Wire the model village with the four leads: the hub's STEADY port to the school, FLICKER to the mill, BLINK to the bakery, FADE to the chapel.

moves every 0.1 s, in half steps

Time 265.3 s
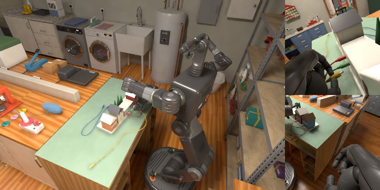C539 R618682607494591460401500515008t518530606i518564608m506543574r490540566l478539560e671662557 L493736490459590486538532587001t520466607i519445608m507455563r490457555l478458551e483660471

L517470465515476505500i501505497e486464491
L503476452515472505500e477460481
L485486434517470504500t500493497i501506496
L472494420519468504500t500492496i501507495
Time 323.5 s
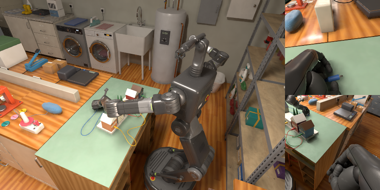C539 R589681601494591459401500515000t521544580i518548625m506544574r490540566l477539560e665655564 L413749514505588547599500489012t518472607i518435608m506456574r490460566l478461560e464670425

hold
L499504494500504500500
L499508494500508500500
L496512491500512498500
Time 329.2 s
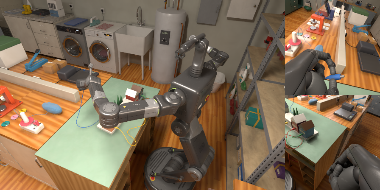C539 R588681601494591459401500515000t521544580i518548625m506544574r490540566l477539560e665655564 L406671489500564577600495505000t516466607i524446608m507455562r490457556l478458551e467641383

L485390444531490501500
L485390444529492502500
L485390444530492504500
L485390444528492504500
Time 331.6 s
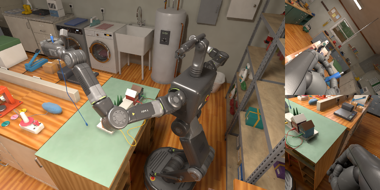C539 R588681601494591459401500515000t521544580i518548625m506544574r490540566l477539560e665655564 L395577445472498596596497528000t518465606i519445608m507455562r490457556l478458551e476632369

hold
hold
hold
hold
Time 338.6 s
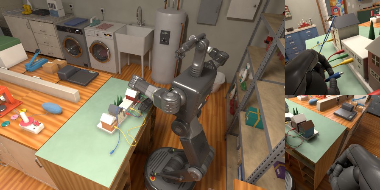C539 R588681601494591459401500515000t521544580i518548625m506544574r490540566l477539560e665654564 L500739496444583495544534583000t518465606i519445608m507455562r490457556l478458551e495662480

hold
L492500502499498496500
L483500506496496493500e487506489
L475500508496494491500e485508487
L473500508496494491500e485506487
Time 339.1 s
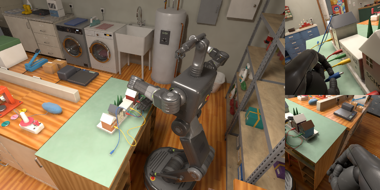C539 R589681601494591459401500515000t521544580i518548625m506544574r490540566l477539560e665654564 L497739497448585492543534583000t518465606i519445608m507455562r490457556l478458551e492663478

L475500508496494491500e490500492
L477500507496496493500e492504492
L487498505497498495500e497502497
hold
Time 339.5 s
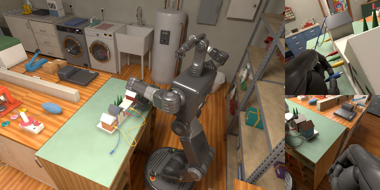C539 R588681601494591459401500515000t521544580i518548625m506544574r490540566l477539560e665654564 L493740499453587488543534584000t518465606i519445608m507455562r490457556l478458551e490663477

hold
hold
L496498499
L490498502
L487498505
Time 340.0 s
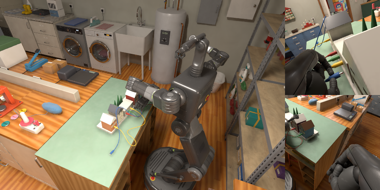C539 R588681601494591459401500515000t521544580i518548625m506544574r490540566l477539560e665654564 L493740499453587488543534583000t518465606i519445608m507455562r490457556l478458551e490663477

L487500507
L489498507500500498500
L491496504499500496500
L489496505499500494500t501490495i502511493e495504495
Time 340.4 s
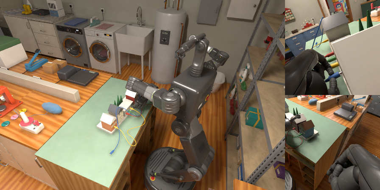C539 R588681601494591459401500515000t521544580i518548625m506544574r490540566l477539560e665654564 L490739501454588487543534583000t518465606i519445608m507455562r490457556l478458551e490662477

L489496507497500495500t502487494i503513491
Lt502485493i502516489
L495496505500500498500t503484491i501518486
Lt505482489i504520485
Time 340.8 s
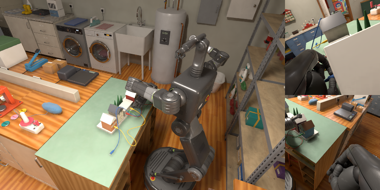C539 R589681601494591459401500515000t521544580i518548625m506544574r490540566l477539560e665654564 L490739501457589486544535583000t516464606i519444608m507455562r490457556l478458551e489663476

Lt505480488i505521484
hold
hold
hold
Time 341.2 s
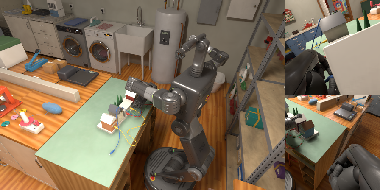C539 R589681601494591459401500515000t521544580i518548625m506544574r490540566l477539560e665654564 L490739501457589486544534583000t517464606i519444608m507455562r490457556l478458551e489663476

hold
hold
hold
L493498504
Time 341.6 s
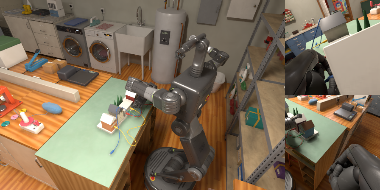C539 R589681601494591459401500515000t521544580i518548625m506544574r490540566l477539560e665654564 L490739501457589486544534583000t517464606i519444608m507455562r490457556l478458551e489663476

L489498507
L486498509
L484498510
L484498512
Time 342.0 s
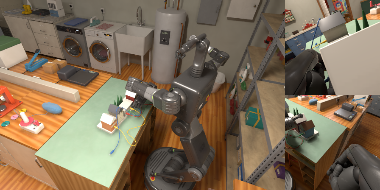C539 R589681600494591459401500515000t521544580i518548625m506544574r490540566l477539560e665654564 L489739502457589486544534583000t516464606i519444608m507455562r490457556l478458551e489663476

L482498512
L482498512t504480487i505521485
L482498512
hold
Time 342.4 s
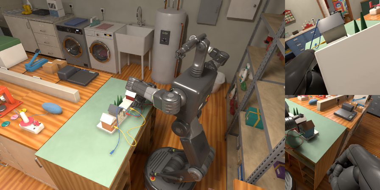C539 R589681601494591459401500515000t521544580i518548625m506544574r490540566l477539560e665654564 L488739502457589486544535583000t515463606i518444609m507455562r490457556l478458551e490663476

L488500509
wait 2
L493500504
L498500498
L501498496
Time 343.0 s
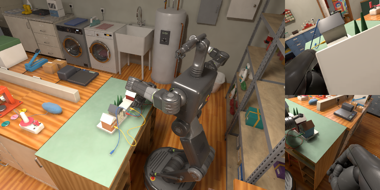C539 R589681601494591459401500515000t521544580i518548625m506544574r490540566l477539560e665654564 L488739502457589486544534583000t515464606i518444609m507455562r490457556l478458551e489663476

L504498491
L504498491
Lt504481488i505519486
Lt504481487i505520485
Lt504480486i505520484
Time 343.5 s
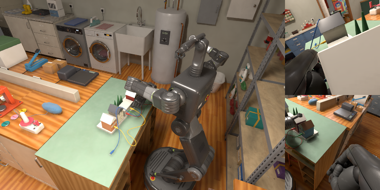C539 R588681601494591459401500515000t521544580i518548625m506544574r490540566l477539560e665654564 L488739502457589486544534583000t517464606i518444609m507455562r490457556l478458551e489662476

hold
L501498496t501489494i502511493
L500498498t500499500i500501500
L498500500495498503500t500501500i499499500e515500511
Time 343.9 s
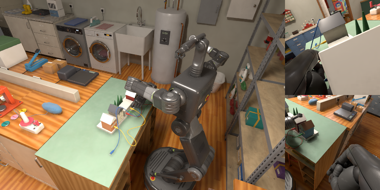C539 R588681601494591459401500515000t521544580i518548625m506544574r490540566l477539560e665654564 L488739502457589486544535583000t517465606i520444609m507455562r490457556l478458551e489662475

L497500503486500509500t500502500i497499500e535496529
L498500502484500510500t500502500i499498500e543494535
L498498500489500507500t500503500i499497499
L502492500t501506501i499492498m500501504r500502503l501502502
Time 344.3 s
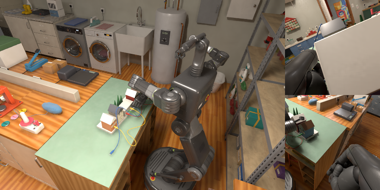C539 R589681601494591459401500515000t521544580i518548625m506544574r490540566l477539560e665654564 L488738502452585478541544579005t517468606i518441609m507455563r490457556l478458551e495661480

L508486498t501503500m500501506r500501503l501502503e505486505
L516476500i500497500m500500507r500502506l501502505e511476512
L527468500m500500506e513468513
L541458499t500499500m500500505e518460516
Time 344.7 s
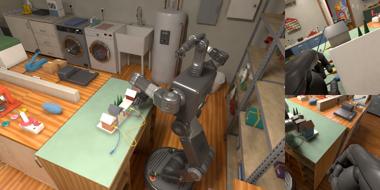C539 R588681601494591459401500515000t521544580i518548625m506544574r490540566l477539560e665654564 L491735502452585478542544580009t517470606i518436608m507456570r490459562l479461556e496657482

L554448496502500498500m500500504r500500502l500500502e520450518
L555432488511500495500r500500502
L540414479525500492500r500500502l500500502e466430475
L522398468539502489500r500500502e432424444
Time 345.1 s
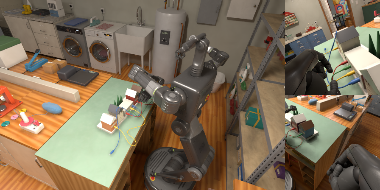C539 R589681601494591459401500515000t521544580i518548625m506544574r490540566l477539560e665654564 L501721501454588485543536582008t517470607i518436608m507456574r490459564l478461558e495645482

L504390464550502487500l501500502
L498398466550502485500r500501501e443398423
L498414474539500489500r500501501e472398439
L500448484523500493500e491428461
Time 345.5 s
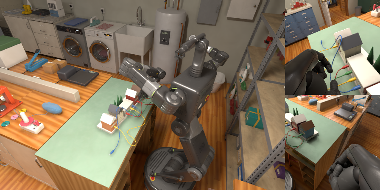C539 R588681601494591459401500515000t521544580i518548625m506544574r490540566l477539560e665654564 L502701495463591517547503588008t517469607i518436608m507456574r490460566l479461560e483626467

L501476494e498466482
Le501490496
hold
hold
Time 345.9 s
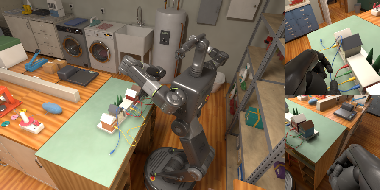C539 R589681601494591459401500515000t521544580i518548625m506544574r490540566l477539560e665655564 L503699495464591519547501588008t517469607i518436608m507456574r490460566l479461560e483621465

L499498496502500500500
hold
L496498493500498500500t500502500i499498500
L493498485500492500500
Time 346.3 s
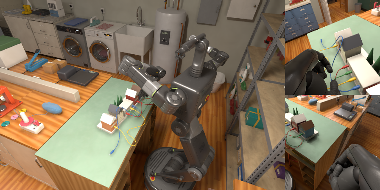C539 R588681601494591459401500515000t521544580i518548625m506544574r490540566l477539560e665655564 L502699495464591519546500589010t517470606i517435608m507456574r490460566l479461560e483621464

L483496469500484500500
L472496447500476500500
L461496427500466500500
L452496415500458498500e460490431
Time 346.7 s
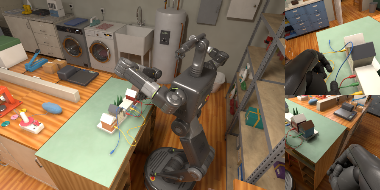C539 R588681601494591459401500515000t521544580i518548625m506544574r490540566l477539560e665655564 L496698483461591512528500596011t517471607i517434608m507456574r490460566l479461560e477621457

L446496408500454498500e471472425
L443496404500452500500e473470416
L445498404500452500500e470486406
L445498404500452498500e468498396
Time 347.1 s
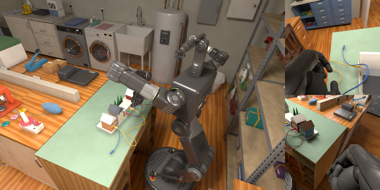C539 R588681601494591459401500515000t521544580i518548625m506544574r490540566l477539560e665654564 L485698464460592499495499600011t517471607i517434608m507456574r490460566l479461560e471616439

L445500402498452498500e471506392
L447498401498452500500
L450500399500450500500e483524379
L456498397500450500500e492528373
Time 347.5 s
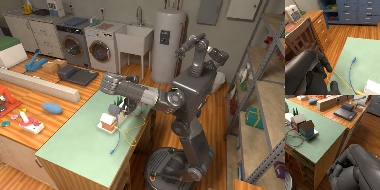C539 R588681601494591459401500515000t521544580i518548625m506544574r490540566l477539560e665654564 L475698444464592485462500592011t517471607i517434608m507456574r490460566l479461560e466619415

L458498395500448500500e504528372
L460500394500450500500e515528376
L461504400500454500500e521530386
L463516410498458500500
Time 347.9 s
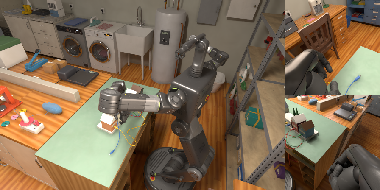C539 R589681601494591459401500515000t521544580i518548625m506544574r490540566l477539560e665654564 L467699423471592474433500574011t517471607i517434608m507456574r490460566l479461560e468625389

L469534425498466500500
L475552444498474500500e510546453
L481568461500482500500e502554473
L486578473500488500500e498558482
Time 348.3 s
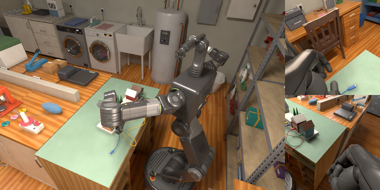C539 R589681601494591459401500515000t521544580i518548625m506544574r490540566l477539560e665655564 L463708412476592469422500562011t517471607i517434608m507456574r490460566l479461560e470634378

L488584476500492502500e495552495
L489586478500494502500e494548501
L489584480500494500500e493542506
L490576482500494500500e493540506
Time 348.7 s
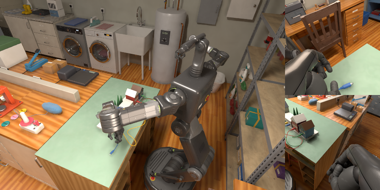C539 R588681601494591459401500515000t521544580i518548625m506544574r490540566l477539560e665654564 L461728407478592467418501557011t517471607i517434608m507456574r490460566l479461560e469644378

L491556486502494502500e501530504
L494538491e500524502
L499520494502498500500e502514498
L499508496
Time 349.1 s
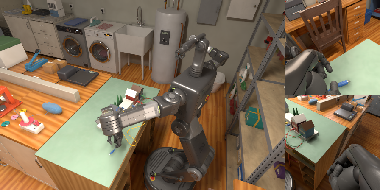C539 R588681601494591459401500515000t521544580i518548625m506544574r490540566l477539560e665654564 L460735406478592467417500555011t517471607i517434608m507456574r490460566l479461560e469649379

L500502498500500500500
hold
hold
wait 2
L498500502
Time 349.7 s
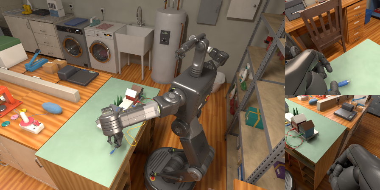C539 R588681601494591459401500515000t521544580i518548625m506544574r490540566l477539560e665654564 L460735406478592467417500555011t517471607i517434608m507456574r490460566l479461560e469649378

hold
hold
hold
L497510497
L494522493500502500500
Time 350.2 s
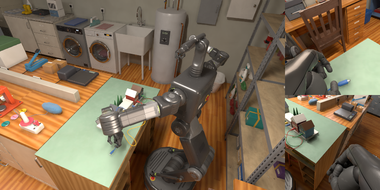C539 R588681601494591459401500515000t521544580i518548625m506544574r490540566l477539560e665654564 L460736406478592467417500555011t517471607i517434608m507456574r490460566l479461560e468649379

L493536489500504500500
L493544487500504500500e499524504
L493546489500504500500e500528502
L494542491e496522511
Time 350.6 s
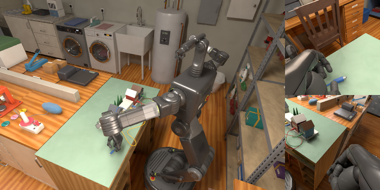C539 R588681601494591459401500515000t521544580i518548625m506544574r490540566l477539560e665654564 L458744404477592468418500557011t517471607i517434608m507456574r490460566l479461560e468654380

L497534495e496514511
L499526496e496512511
L500518498
L500512500
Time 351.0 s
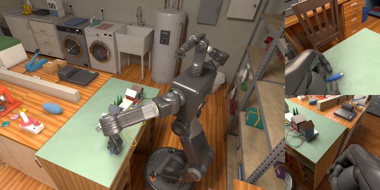C539 R588681601494591459401500515000t521544580i518548625m506544574r490540566l477539560e665654564 L458750403477592468418500558011t517471607i517434608m507456574r490460566l479461560e467656383

L500506500
hold
hold
Lt499497500i500503500
Lt500495500i501505500
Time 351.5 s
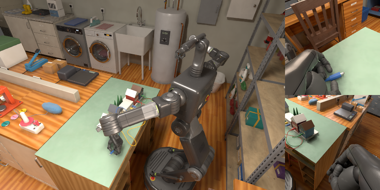C539 R589681601494591459401500515000t521544580i518548625m506544574r490540566l477539560e665654564 L458750403477592468418500558009t518470606i518435608m507456574r490460566l479461560e467656383

hold
Li501505500
Li500505500
Lt499499500i500505500
